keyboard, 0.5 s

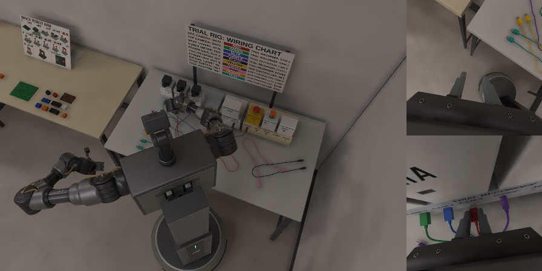R -169 1801 1183, 18 87 46, 93 0 -37, 17. L -601 1665 710, 1 93 38, 100 0 -3, 36. Base. Camera 1874, -1 88 48, 100 1 0

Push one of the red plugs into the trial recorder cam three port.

R> d8 r1 w18 x17
